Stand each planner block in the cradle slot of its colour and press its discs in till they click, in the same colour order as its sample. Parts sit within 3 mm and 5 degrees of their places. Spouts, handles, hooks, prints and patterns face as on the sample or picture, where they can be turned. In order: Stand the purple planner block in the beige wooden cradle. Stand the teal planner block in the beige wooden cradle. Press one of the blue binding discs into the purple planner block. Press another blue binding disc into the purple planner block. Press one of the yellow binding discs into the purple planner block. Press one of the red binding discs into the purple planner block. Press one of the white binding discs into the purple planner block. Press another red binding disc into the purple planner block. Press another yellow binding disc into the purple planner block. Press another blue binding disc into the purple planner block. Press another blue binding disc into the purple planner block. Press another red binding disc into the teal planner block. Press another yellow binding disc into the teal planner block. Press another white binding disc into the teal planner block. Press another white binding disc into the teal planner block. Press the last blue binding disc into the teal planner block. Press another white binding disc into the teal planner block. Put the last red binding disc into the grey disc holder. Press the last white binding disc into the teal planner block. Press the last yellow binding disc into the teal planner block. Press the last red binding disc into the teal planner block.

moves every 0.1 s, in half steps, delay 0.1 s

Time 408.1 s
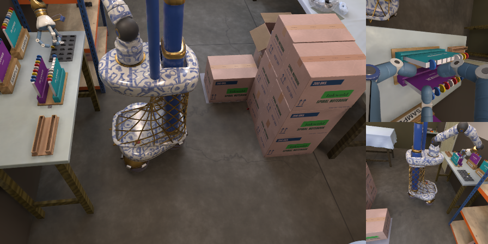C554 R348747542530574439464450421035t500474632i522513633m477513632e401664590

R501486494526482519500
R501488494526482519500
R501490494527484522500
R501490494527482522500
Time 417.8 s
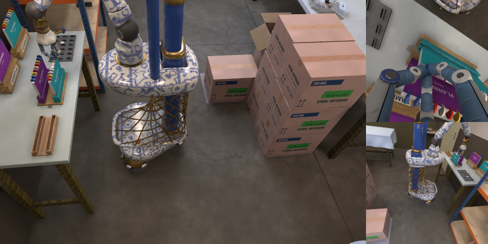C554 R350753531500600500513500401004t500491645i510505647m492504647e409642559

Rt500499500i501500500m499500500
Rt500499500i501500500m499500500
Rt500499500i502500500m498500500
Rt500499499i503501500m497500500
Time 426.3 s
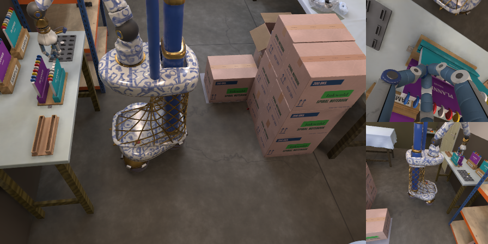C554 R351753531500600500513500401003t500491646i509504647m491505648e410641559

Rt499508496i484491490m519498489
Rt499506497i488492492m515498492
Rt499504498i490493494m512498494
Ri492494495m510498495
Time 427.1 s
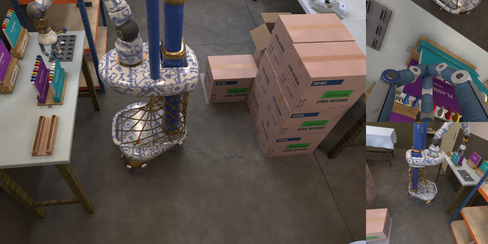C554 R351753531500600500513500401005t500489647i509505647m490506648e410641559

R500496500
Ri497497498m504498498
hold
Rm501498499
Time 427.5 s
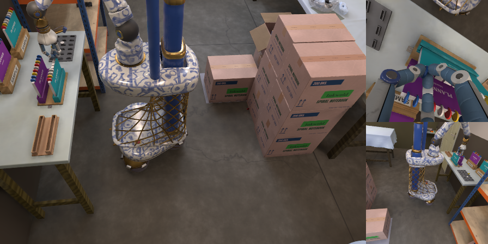C554 R351752531500600500513500401005t500489647i509505648m492506647e410641559

hold
Ri497496498m501497499
R502500501t500504498i496495497
hold
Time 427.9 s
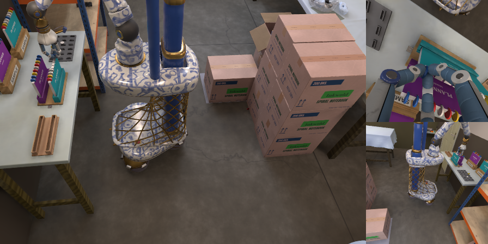C554 R351752531500600500513500401005t500489647i509505647m492506647e410641559

R504500500
hold
hold
hold
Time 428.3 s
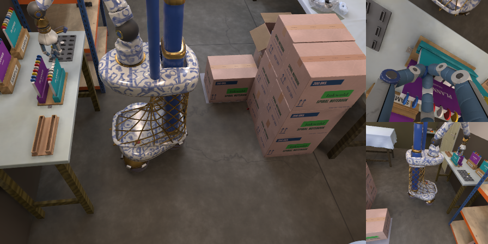C554 R352752531500600500513500401004t500489647i509505647m492506647e411641559

R500502500
Ri497496498
R500502500
Rt500503499i498498499m501498499
Rt500501500i499499500m500499500
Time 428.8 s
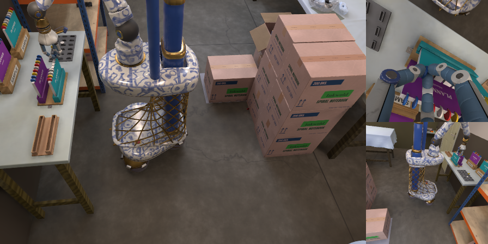C554 R352753531500600500513500401005t500489647i509505647m492506647e411641559

Rt500499500i501500500m499500500
Rt500499500i501500500m498501500
Rt500498499i502501499m497501500
Rt500497499i502501499m497501500
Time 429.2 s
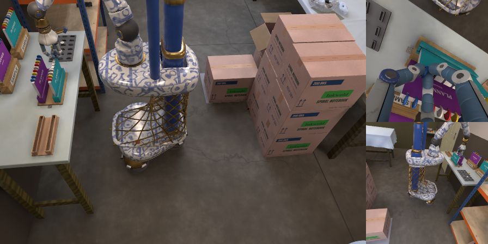C554 R352753531500600500513500401007t500488647i510506648m492506647e411641559

Rt500494499i506503499m493503500
Rt500495500m492504500
Rm494502500
Rm498501500
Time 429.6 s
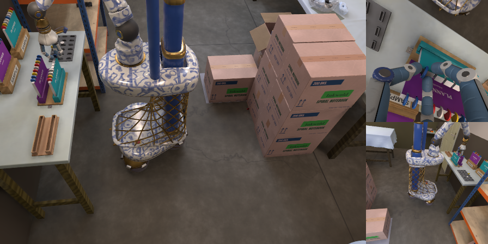C554 R352753531500600500513500401019t500482646i515508646m485509646e411641559

hold
hold
R496498500t500501500
R491498499
Rm500499500
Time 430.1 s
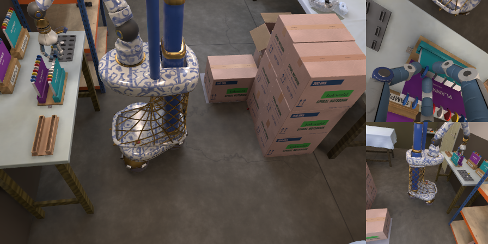C554 R352753531500600500513500401021t500482646i516509647m484510646e410641559

hold
hold
Rt500504500i496498500m504498500
hold
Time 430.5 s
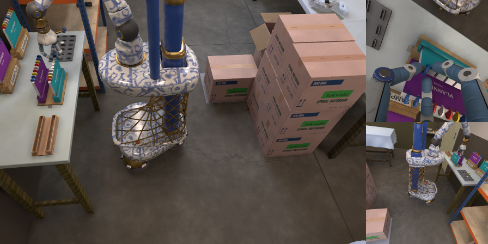C554 R351753531500600500513500401020t500483646i516509647m484509646e410641559

Rt500504500i496498500m504498500
Rt500504500i495497500m504498500
Rt500504500m504498500
Rt500504500i495497500m504498500
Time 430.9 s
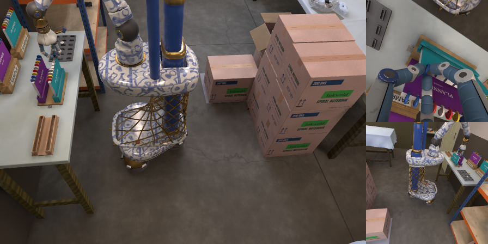C554 R351753531500600500513500401009t500488646i511506647m489507647e410641559

Rt500505497i492495495m507496496
Rt500517489i478487483m521487484
Rt500527480i468481469m532480469
Rt500530478i469479468m531480468
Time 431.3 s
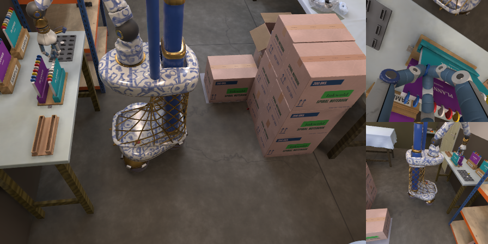C554 R351753531500600500513500401001t500490645i505505645m494505644e410641559

Ri468480467m531480468
Rt500528480i469480468m531480469
hold
Rt500527480
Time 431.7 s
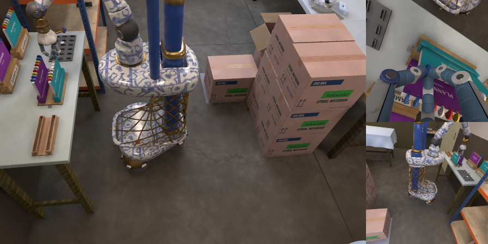C554 R351753531500600500513500401000t500491645i505505644m495505644e410641559

hold
R500494500
R500486500
R500484500
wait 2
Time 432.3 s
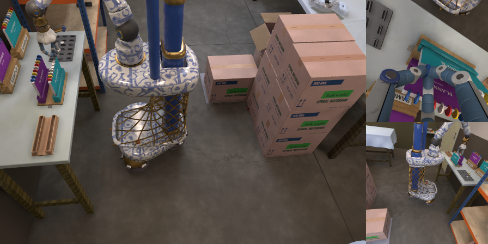C554 R351751531500600500513500401000t500491644i505505644m495505644e411641558

hold
R501488498
R501478494
R503480479
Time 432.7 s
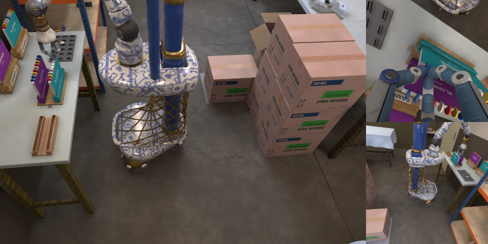C554 R351750531500600500513500401000t500491644i505505644m495505644e412640558

R503490458
R506496437
R507500423
R509502429
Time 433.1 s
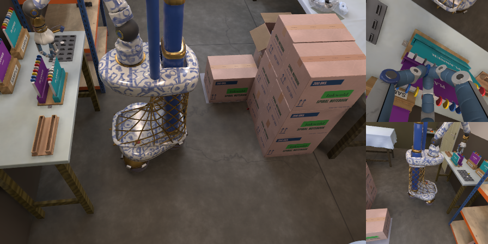C554 R351747523500600500513500401000t500491644i505505644m495505644e412640555

R505504443
R504512465
R501518482
R501514494
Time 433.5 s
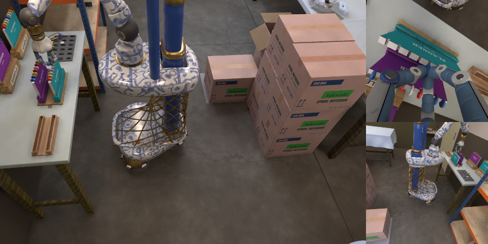C554 R353748511500600500513500401000t500491644i505505644m495505644e408641551

hold
hold
hold
R500504500500498500500
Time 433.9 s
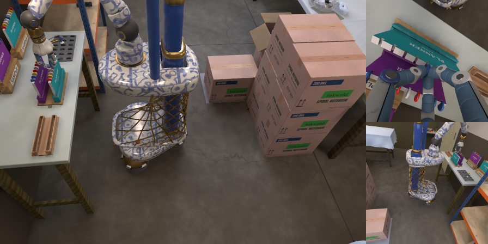C554 R353750510501600500513500401000t500491644i505505644m495505644e407642551

R500508500500496500500
R500514500
R500518500
R500518500
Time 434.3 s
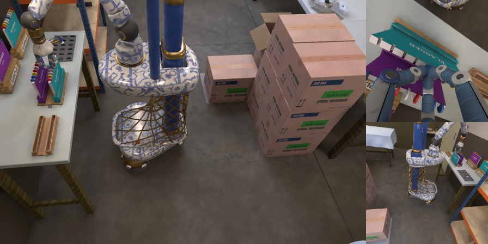C554 R353752510500600500514500401000t500491644i505505644m495505644e405642551

R500518500
R500518500
R500522500
R500522500
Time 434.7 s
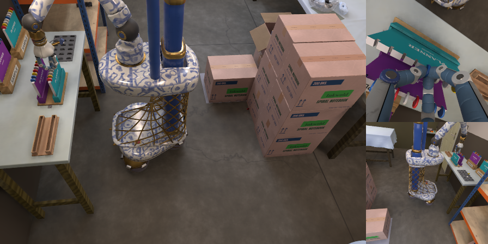C554 R353754510500600500514500401000t500492644i505506644m495506644e404643551

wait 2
R500514500
R500506500t500521487i475483478m525484479
R500504500t500507496i490494494m509494494
Rt500499500i500501500m500500501
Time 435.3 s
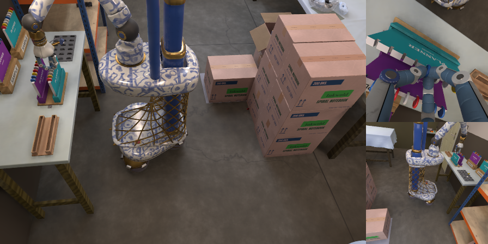C554 R353754510500600500514500401000t500492644i505506644m495506644e404643551

Ri501501500m499501500
Rt500499500i501501500m499501500
Rt500498500i501501500m498501500
Rt500497500i502501500m498501500
Rt500497500
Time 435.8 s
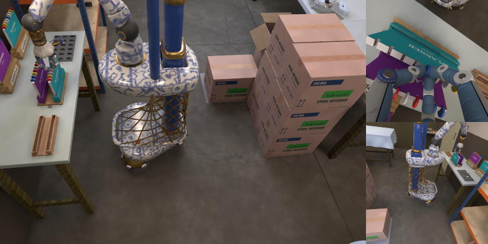C554 R353754510500600500514500401004t500489644i507507644m493507644e404643551

Rt500497500
hold
R502502501t500497501m498501501
R502490501i502501501
R500476500
R499470502500502500500t500501500
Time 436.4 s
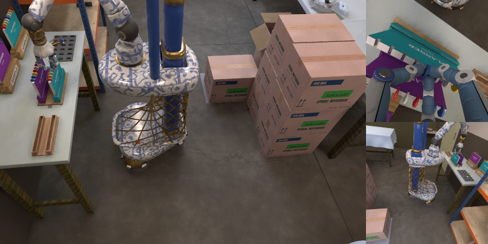C554 R353752510500600500514500401009t500486644i508508644m491508644e405643551

R500474504500504500500t500501501i503501501m497500501
R500484504t500499502i505501502m495501502
Rt500497502i505501502m495501502
Rt500497501i504501501m496501501
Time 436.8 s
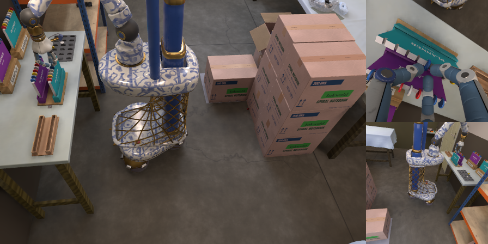C554 R353748510500600500513500401013t500485645i512508645m488508645e408641550

Rt500501501i500498501m500498501
Rt500504501i497497501m503497501
hold
Rt500505500i495497500m505497500
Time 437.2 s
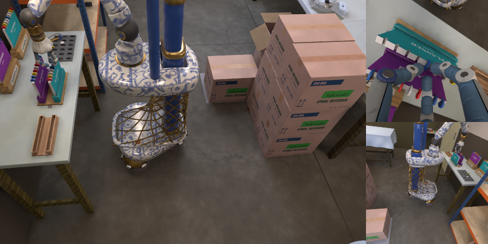C554 R353748510500600500513500401012t500486647i512507647m487507647e408641550

Rt500506500i495497500m505497500
Rt500506500i495497500m505497500
Rt500505500i495497500m505497500
Rt500505498i494496497m506496497
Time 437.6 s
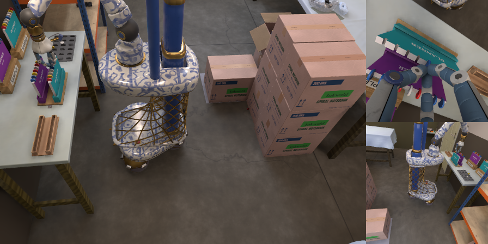C554 R353748510500600500513500401001t500492647i507504648m492504648e408641550

Rt500509495i489493493m511494493
R500504500t500506497i493496496m507496496
R500510500
R500512500
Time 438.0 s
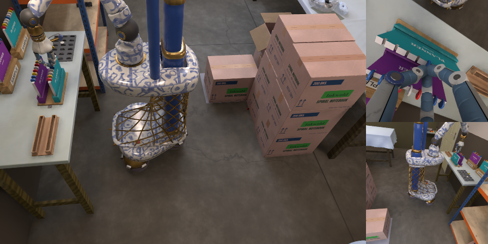C554 R353749510500600500513500401000t500493647i506504647m494504647e408641550

R500510500
R500514500t500505498m506497497
R500518500i494497497
R499522502
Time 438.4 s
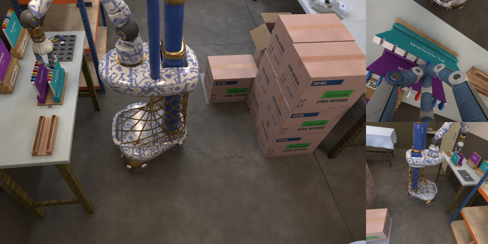C554 R353749510500600500513500401000t500493648i507503647m494503647e407641550

R501526503t500508496i490496495m508497496
R500526504
R500526504i490495495m509497497
hold
hold
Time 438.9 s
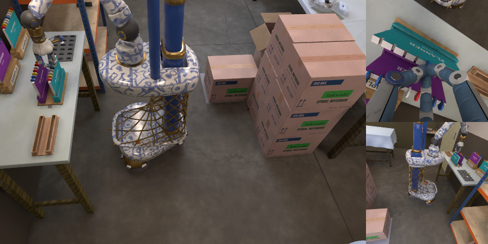C554 R353750510500600500513500401000t500493647i508503647m494502645e407641550

R500512504t500506497i491496496m507498498e493506508
R500502504t500500498i498500497m501502499
R500500504t500492499i506504499m493505500
R501496503t500489499i508505499m491506500
R500480500t500491500m492505501
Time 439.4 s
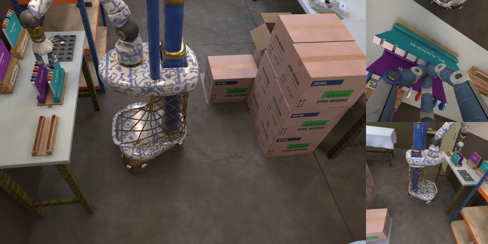C554 R353750510500600500512500401002t500491646i508504646m492504646e407642551

R500466504500502500500t500498500i502502500m497502501
R495474525500512500500
R489492547500522500500
R485510567500532500500
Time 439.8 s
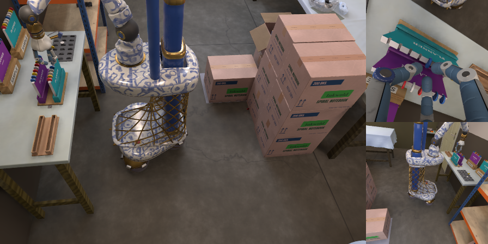C554 R352745512500600500509500400016t500484646i514508646m486508647e410640551

R484518576500536500500
R484522581500538500500
R482524580502538501500
R481526581502538501500
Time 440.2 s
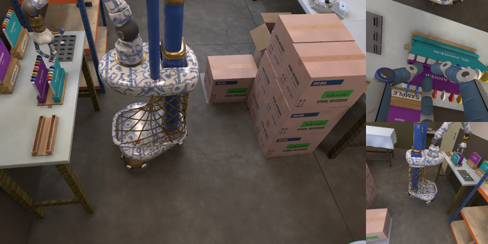C554 R349748527500600499485499401015t500484646i513508646m486508647e411640555

R482526584502536501500
R483526582500536500500
R483526578500538500500
R483526573502538501500
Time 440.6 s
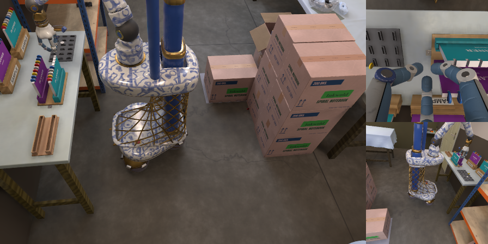C554 R345753545500600499459500409015t500484646i513508646m486508647e409642560

R484528572502538501500e483518529
R483528573502538501500
R484530576502536501500
R484532576502536501500
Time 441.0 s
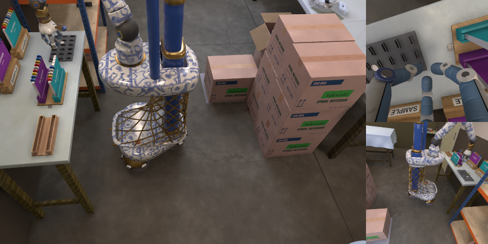C554 R342759560500600500435500424015t500484646i513508646m486508647e405646566

R484532576500538500500
R483530578500538500500
R482530575502538501500
R482532575502538501500
